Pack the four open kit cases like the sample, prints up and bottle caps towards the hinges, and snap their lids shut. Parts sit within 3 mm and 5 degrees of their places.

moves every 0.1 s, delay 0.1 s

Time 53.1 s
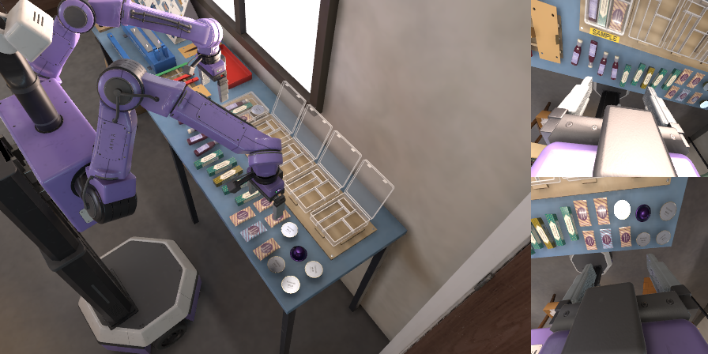C554 R504740402500600500563500423094e430646416 L462732505500600500563500423094e380657500

hold
R499501501500500501500
R497506505499499503500
R494515511498497508500e514503497
R490525518496495514500e524506493
R486532524494493519500e534509490
R483537529493492521500e540515489
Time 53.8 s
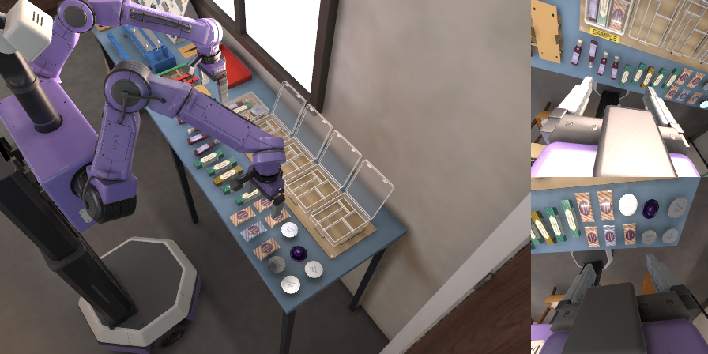C554 R501744406491600497565504425094e435647415 L461732505500600500563500423094e380657500

R482538533492491521500e546520486
R483536535491491520500e550525482
R489532536491491516500e551530479
R497526534493493511500e550535475
R508520531494496505500e546539472
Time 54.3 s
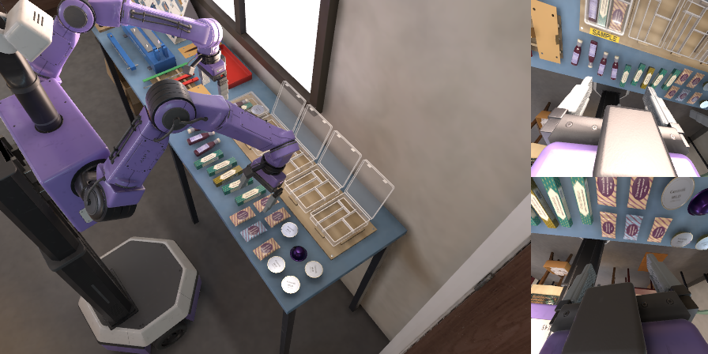C554 R494761421461590480572517433094e456657409 L462732505500600500563500423094e380657500

R519514526496501500500e541540470
R528509519497506495500e535540469
R535505509497510492500e528538468
R539501500497513490500e522535469
R539499493498515490500e517530472
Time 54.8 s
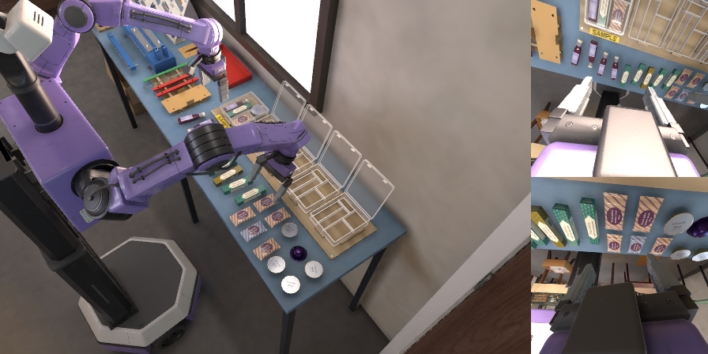C554 R503768432460588474571511430094e474675395 L462732505500600500563500423094e380657500

R535499489498514491500e511523476
R526499488498512493500e507517482
R516499491499508495500e504510488
R507499496e502505494
R502499499
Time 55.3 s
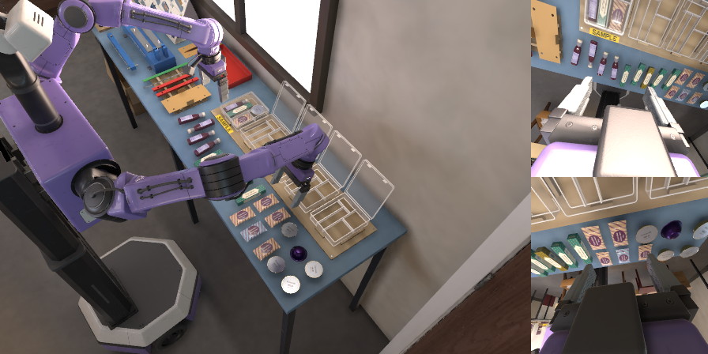C554 R518767427467592479555501417094e480685385 L462732505500600500563500423094e380657500

hold
hold
hold
R500505500500500500462 L495510491500501500460
R500510500 L490522481500501500460
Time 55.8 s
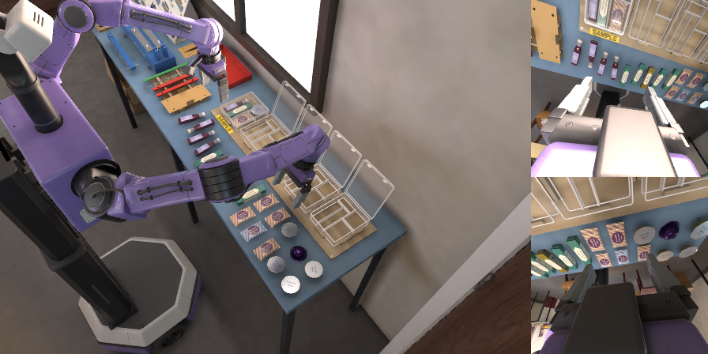C554 R518767427467592479555500416092e480686384 L462732505500600500563500423094e380657500

R500515500 L487536475500502500460
R500516500 L488545474500503500486
R500518500 L489552476500503500500
R499518501 L489554478500503500500
R499518501499500500500 L489555480500503500500e514514500
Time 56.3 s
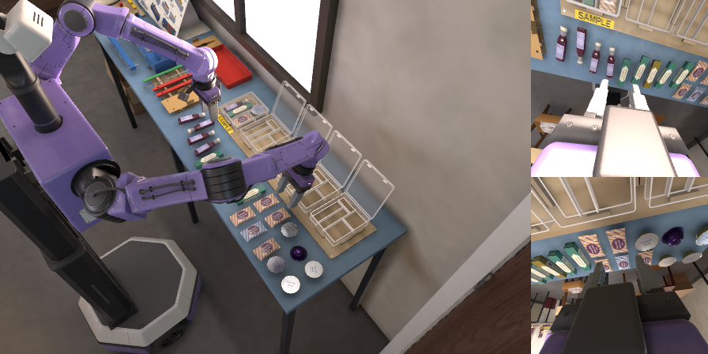C554 R518774427467592479555500416056e481688386 L456751494500600500560500420040e381657497

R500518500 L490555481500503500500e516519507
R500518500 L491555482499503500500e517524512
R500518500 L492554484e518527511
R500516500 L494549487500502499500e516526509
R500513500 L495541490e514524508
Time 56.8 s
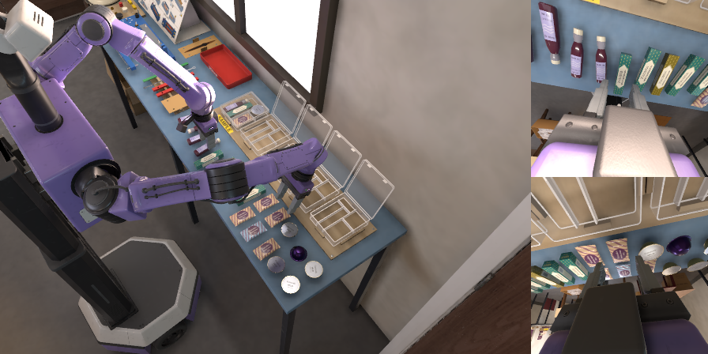C554 R518783427467592478555500416056e482693389 L452777486499600500557500418040e389666499

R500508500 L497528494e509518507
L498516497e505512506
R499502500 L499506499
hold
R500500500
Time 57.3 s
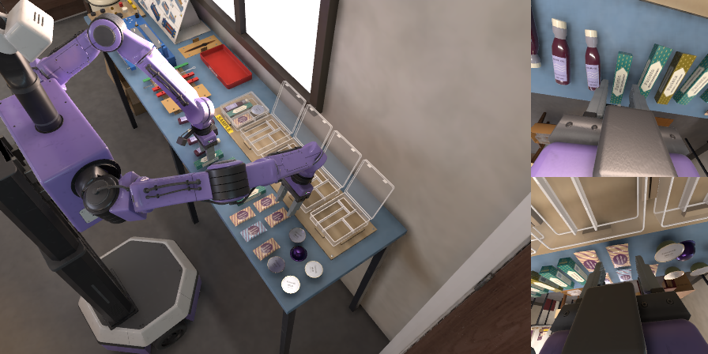C554 R518786427467592478555500416056e482695389 L451787484500600500556500417040e393674502

hold
hold
R500513500 L500508500
R500525500501499500500 L500515500e505512504
R499528500 L500518500499501501500e506516507
R500519501 L501513500e504513507
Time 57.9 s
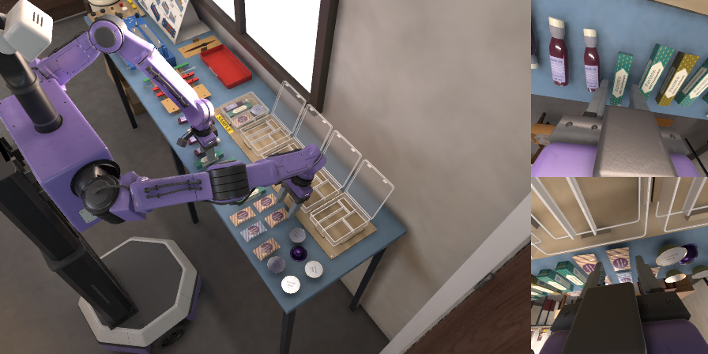C554 R518790427467592478555500416056e482697391 L451790483500600500556500417040e394676502

R500509501 L500507500500500500500e502507504
L499503500
hold
hold
hold
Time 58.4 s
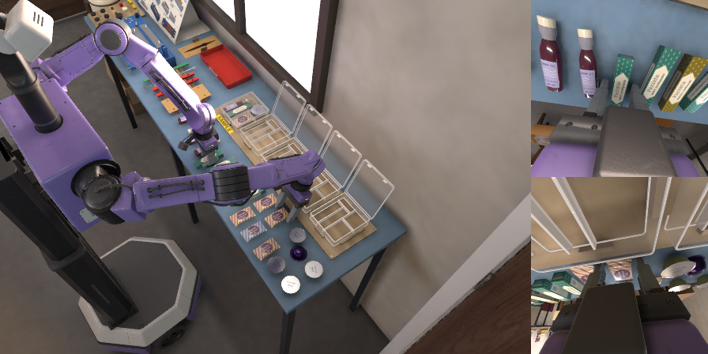C554 R518795427467592479556500417056e483700392 L451793483500600500556500417040e395679504

R500500500500500500480 L500500500500500500480
hold
hold
hold
hold
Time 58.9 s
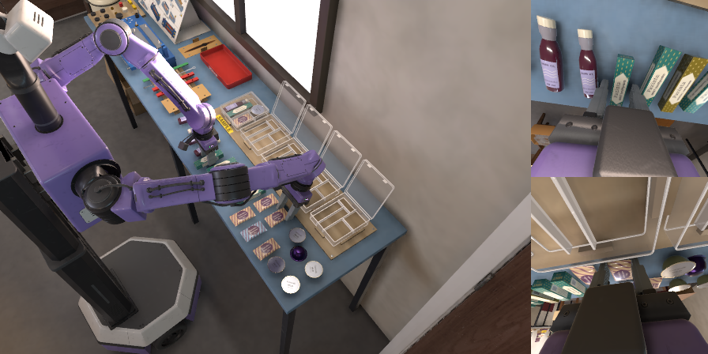C554 R518795427467592479556500417041e483700392 L451793483500600500556500417040e395679504

R500500500500500500493
R500497500500500500504 L500497500
R500483500 L500483500500500500495
R500468501500500499500 L501468500
R500461505504497496500e497476481 L505463501500496500500
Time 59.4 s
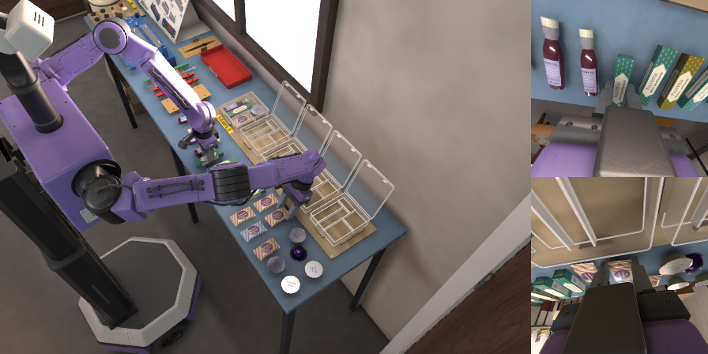C554 R519792427468592479555500417041e483699391 L451790483500600500556500417024e395678504

R501461511509493493500 L510466501500492500500
R503460518513488491500 L520470502500488501500
R506458526515486489500 L529471503500486500500
R507460535515485487500 L536475503500485500500
R507465542515485485500 L539481504500484500500e513519494
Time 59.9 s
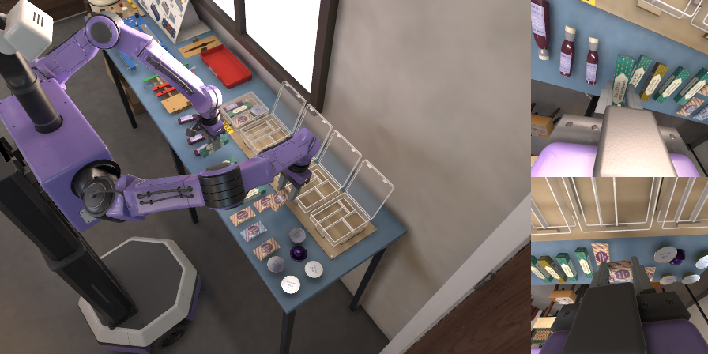C554 R520773435483598491568505427041e480687381 L459775484500600500568500427024e392672503

R506475548514485484500 L542488504500484500500e517532498
R507484552514485484500 L543494504500485499500e519540498
R506495549511488488500 L540500504500488499500e518543494
R505502540507492491500 L533504504500492499500e515541492
R503504527504496495500 L522505502500496499500e510531493
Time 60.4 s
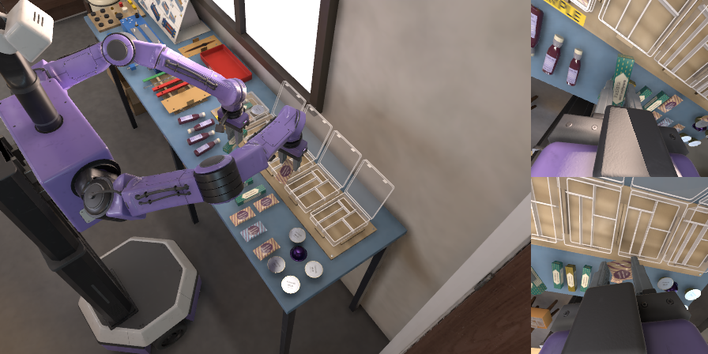C554 R523764456505599510583501445041e479683382 L478770486499600499583500444024e399687500

R502503515 L512504502e506519495
R500502506 Le503508498
hold
hold
hold
L500500500
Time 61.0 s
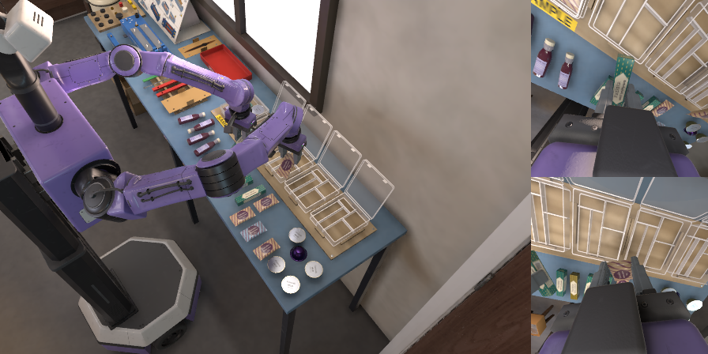C554 R524765462508599513585500447041e479684387 L483772487500600499584500446024e402696498

Le500504504
Le500507507
Le500510509
hold
hold
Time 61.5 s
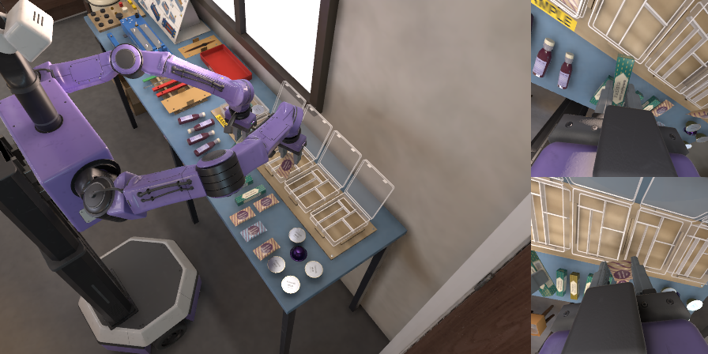C554 R524765462508599513584500446041e479684387 L483772487500600499584500446024e402698500

hold
hold
B503500496
B511500485
B523499469
R503502499 L503501500 B535499453
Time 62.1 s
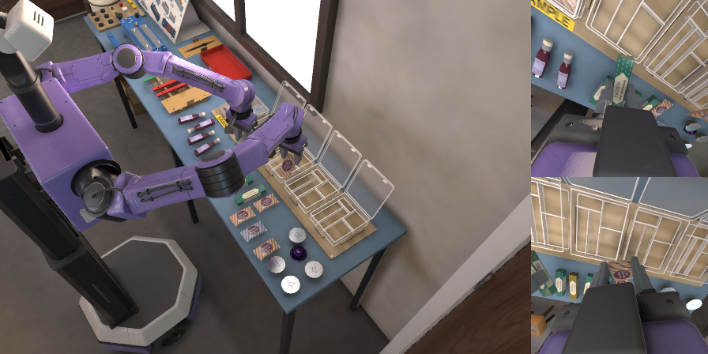C554 R525765460509599513584500445041e480684386 L485771486500600499583499445024e405698501

B544498442
L503502499 B550497434
R501500499 B553497429
B553497430
R499499499 B549497435
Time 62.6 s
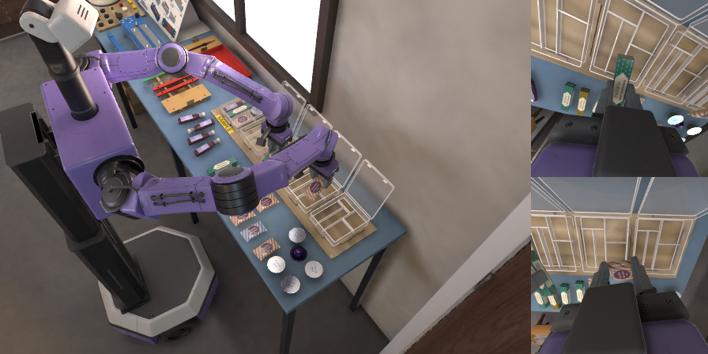C554 R550766436511599510570500429041e489684373 L515772470500600499570500428024e440698502

B542497443
B533498457
R498498500 B521499473
R497498502 B509499490
R497497504 L497498503
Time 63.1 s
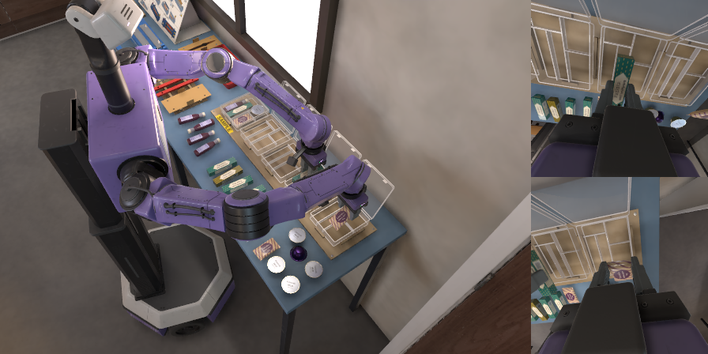C554 R566766411512599509555501417041e494684361 L539772450499600500555500416024e470698496

R497497503
hold
hold
hold
hold
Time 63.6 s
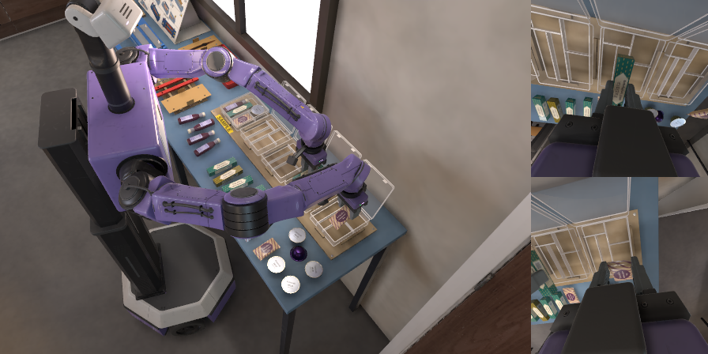C554 R566765412513599508555500417041e494684361 L538772451500600499555500416024e470698497

hold
R498508501 L498508501 B500500500
R498517500 L498517500
R499523500 L498522500501499500500
R500519500 L499519500
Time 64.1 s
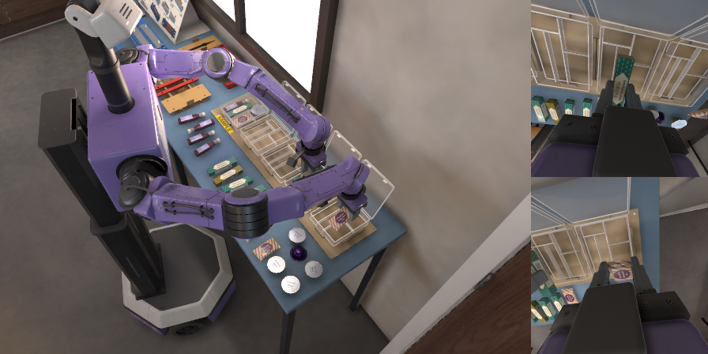C554 R565768412513599508555500417041e495684361 L538775451500600499555500416024e470699496

R499513500 L499513501
R499506500
L499502500
hold
hold
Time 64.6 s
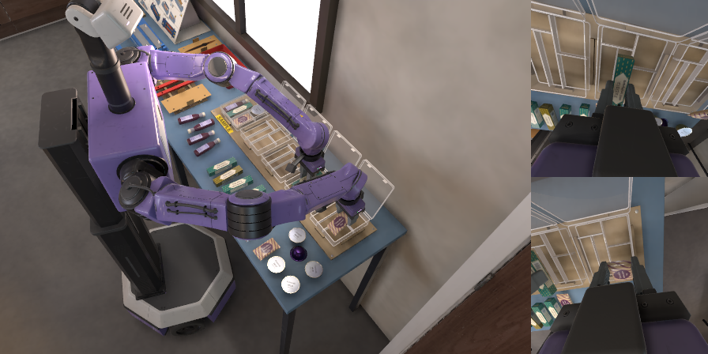C554 R565774412513599508555500417041e496686362 L538780451500600500556500417024e471702496

hold
L500500500
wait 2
R500512500 L501508500
R500524500499500501500 L501517500499500499500
R500529500 L501522499
R500524500 L500521499
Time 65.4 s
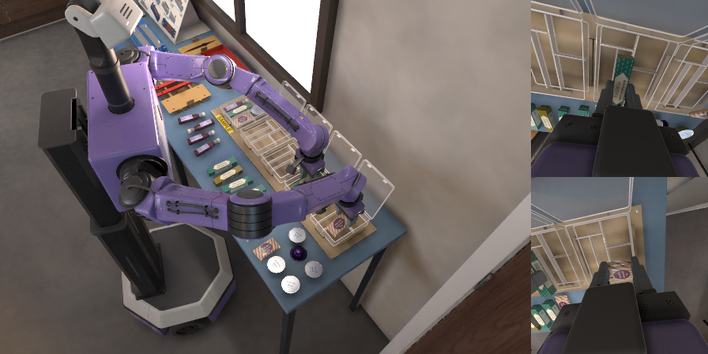C554 R565778412512599508555500417041e497688363 L538783451500600500556500417024e471704495

R500516500e503511500 L499516499
R499511500e502509499 L499511500
Re501505499 L500506500
R500502501
hold
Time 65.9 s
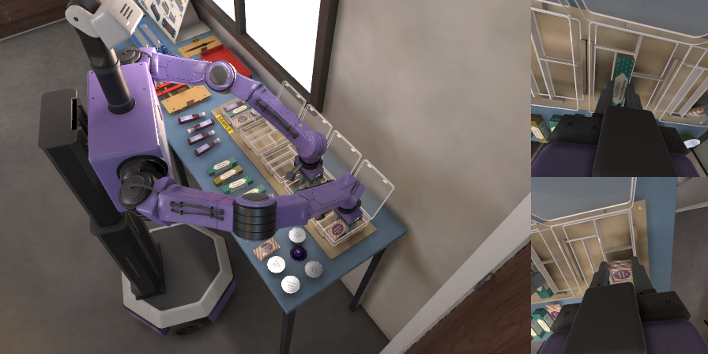C554 R565786411512599507555500417041e498692364 L538790451501600499556499417024e471708494

hold
R500500500
R500500500500500500526 L500499500500500500526
hold
hold
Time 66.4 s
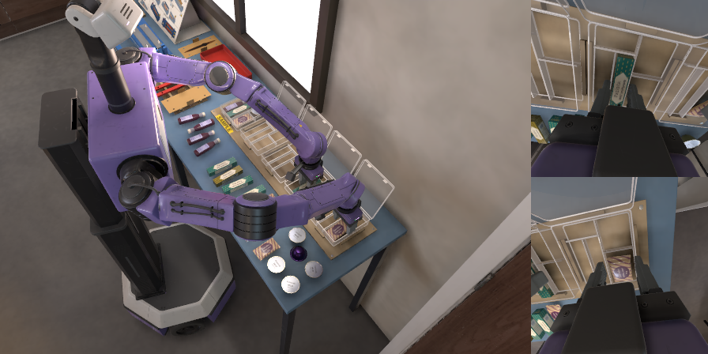C554 R565786412511599507555500417066e498693364 L538790451501600499556499417047e471708494

hold
R500498500 L499498501
R500492500 L499486500
R498486498500501500500 L498474500500501501500
R489487486500506501500 L489476496498501505500
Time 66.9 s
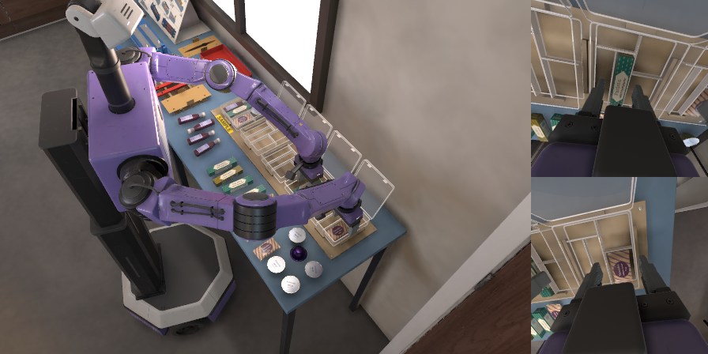C554 R565784412511599507555500417067e498692364 L538788451501600499556499417050e471707494

R479492472500513504500 L476487492495501509500e501492515
R469497457499520506500 L464497487492501513500
R463499449498524507500 L459499486490502516500
R460501445497526507500e473490462 L455501485489502517500
R460502445497525507500 L455503485489502517500
